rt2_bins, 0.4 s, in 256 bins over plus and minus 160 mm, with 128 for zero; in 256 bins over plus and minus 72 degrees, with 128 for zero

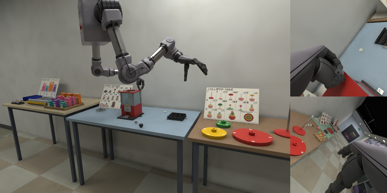R 479 -354 434, 5 -38 -92, 70 -64 30, 96, tips 15 -12 123, 26 105 124, 5 106 125, -16 106 122, -40 102 103. L 444 431 270, -1 1 -100, -95 -30 1, 15, tips 15 -31 124, 22 -60 124, 5 -62 124, -12 -41 58, -27 -39 53. Base. Camera -170 -1156 524, 38 91 -20, 92 -39 -4

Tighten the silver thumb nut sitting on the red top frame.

0 128 128 128 128 128 128 0 128 128 128 128 128 128 128 128 128 128 128 128 128 128 128 126 128 128 127 128 43 254 128 131 130 128 126 128 128 126 129 128 127 127 128 127 127 128 128 128
